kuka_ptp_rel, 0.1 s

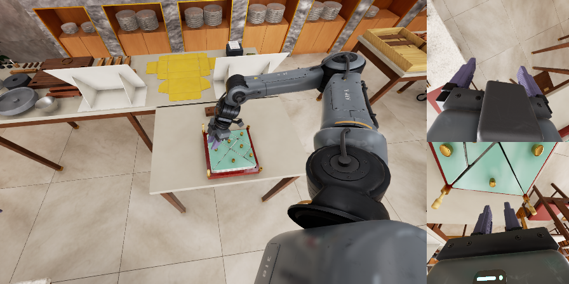R joints 61 89 -77 119 -60 1 62, 379 -389 145, 18 28 -94, -83 55 1, 29. L joints 55 -1 -2 63 2 -87 0, 774 227 284, 50 0 -87, 0 -100 0, 94. Torso joints 456. Base. Head -61 58. Camera 193 -60 774, 25 -46 -85, -88 -48 0

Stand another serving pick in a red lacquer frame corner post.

R: PTP_REL {A1 -0.32, A2 0.36, A3 0.50, A4 -3.55, A5 0.16, A6 0.27, A7 2.37}
